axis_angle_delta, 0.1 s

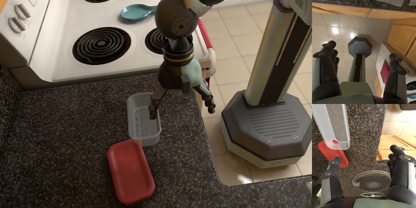R 460 -642 146, 9 0 -100, -10 100 -1, 121, tips 0 -69 146, 23 70 147, 0 70 147, -23 70 147. L 483 -51 202, 0 0 -100, 0 -100 0, 126, tips 0 76 145, 23 -74 147, 0 -74 147, -23 -74 147. Camera 812 -701 615, -62 0 -78, 11 99 -9

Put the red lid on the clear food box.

right position: 2.3 -4.7 -1.2; rotation: -0.32 -0.70 0.64 3.1; gripper: 11.7; thumb: 0.0 -0.1 -0.1; index: 0.0 0.1 0.0; middle: 0.0 0.0 -0.1; ring: 0.0 0.0 -0.1
left position: 0.0 0.0 0.0
